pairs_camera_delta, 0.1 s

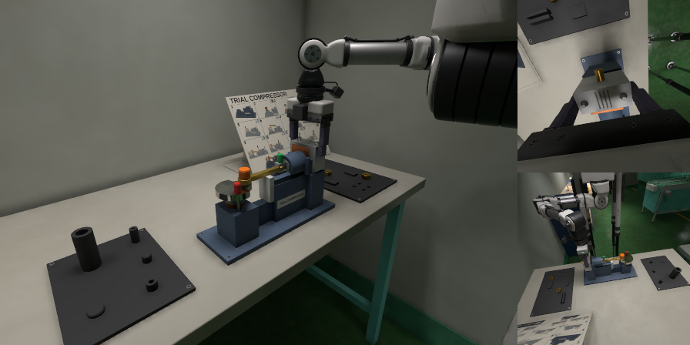R 127 -66 734, 2 92 38, 65 28 -71, 84. Base. Camera 382, -2 -93 -38

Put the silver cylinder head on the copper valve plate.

position x=+0 y=+3 z=+1 rotation rx=-0.5 ry=+0.0 rz=+0.1 grip=-12 | base forward=+0 left=+0 turn_left=+0.0
